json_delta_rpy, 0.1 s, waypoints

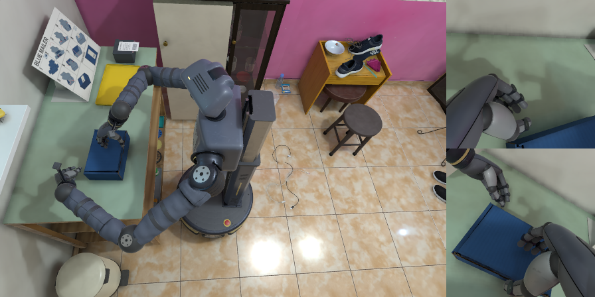R 486 2 139, -14 17 -98, 99 -2 -15, 61, tips 15 9 125, 21 84 125, 4 85 125, -13 85 122, -27 87 109. L 651 94 69, -21 -74 -63, -95 1 30, 14, tips 15 -32 124, 21 -61 125, 4 -62 126, -12 -63 121, -27 -65 109. Base. Camera 88 562 1184, -8 -47 -88, -100 1 8

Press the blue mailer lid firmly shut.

{"right": {"position": {"x": 5.3, "y": -26.9, "z": -1.2}, "rotation": {"roll": 3.8, "pitch": -0.8, "yaw": -0.1}, "grip": 0.58, "thumb": {"thumb_x": 0.0, "thumb_y": 2.1, "thumb_z": 0.0}, "index": {"index_x": 0.0, "index_y": -2.0, "index_z": 0.0}, "middle": {"middle_x": 0.0, "middle_y": -1.8, "middle_z": 0.0}, "ring": {"ring_x": 0.0, "ring_y": -0.5, "ring_z": 0.0}, "little": {"little_x": -0.1, "little_y": -1.4, "little_z": 0.0}}, "left": {"position": {"x": 0.3, "y": 19.3, "z": 4.0}, "rotation": {"roll": -1.8, "pitch": -2.3, "yaw": 1.1}, "grip": 0.21, "thumb": {"thumb_x": 0.0, "thumb_y": 2.6, "thumb_z": 0.0}, "index": {"index_x": 0.0, "index_y": -3.2, "index_z": 0.0}, "middle": {"middle_x": 0.0, "middle_y": -2.0, "middle_z": 0.0}, "ring": {"ring_x": 0.0, "ring_y": -2.0, "ring_z": 0.0}, "little": {"little_x": 0.0, "little_y": -1.9, "little_z": 0.0}}}
